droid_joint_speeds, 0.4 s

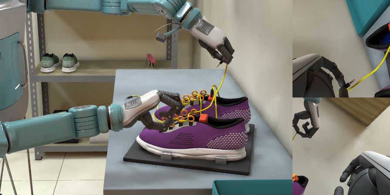R joints 46 33 -59 94 -55 -29 110, 645 -94 150, 77 38 -51, 53 7 85, 4, tips 17 33 106, 18 61 108, 7 44 74. L joints 95 20 -82 68 42 -61 3, 731 153 241, 43 49 -76, -77 63 -2, 0, tips 18 -36 106, 22 -52 108, 7 -45 62. Torso joints 284. Base. Camera 834 -1166 555, -23 92 -31, 97 24 1

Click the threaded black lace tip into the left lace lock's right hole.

[0.00, 0.00, 0.00, 0.00, 0.00, 0.00, 0.00, 0.96, 0.000, 0.000, 0.000, 0.000, 0.000, 0.000, 0.000, 0.000, 0.000, -0.15, -0.11, -0.22, 0.00, -0.55, 0.36, -0.04, 1.00, 0.001, 0.005, 0.002, -0.001, -0.006, 0.006, 0.000, 0.000, 0.000, 0.000, 0.000, 0.000, 0.000]
